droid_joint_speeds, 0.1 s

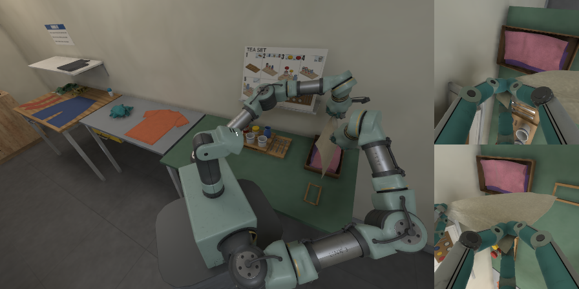R joints 96 12 -60 86 -133 107 24, 572 64 325, 36 47 -81, -88 -13 -46, 0, tips 0 -6 148, 7 2 149, -8 6 149. L joints 117 19 -102 59 -129 108 -98, 697 216 326, 43 24 -87, -11 -94 -32, 0, tips 0 6 149, 5 -3 147, -8 -7 148. Torso joints 274. Base. Camera -16 -360 892, 16 74 -66, 94 -31 -13

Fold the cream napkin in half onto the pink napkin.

[-0.03, -0.29, 0.00, -0.43, -0.08, -0.17, 0.10, 0.94, 0.000, 0.000, 0.000, 0.000, 0.000, 0.000, 0.000, 0.000, 0.000, -0.09, 0.05, -0.06, -0.11, -0.13, -0.34, -0.19, 0.96, 0.000, 0.000, 0.000, 0.000, 0.000, 0.000, 0.000, 0.000, 0.000, 0.000, 0.000, 0.000, 0.00]
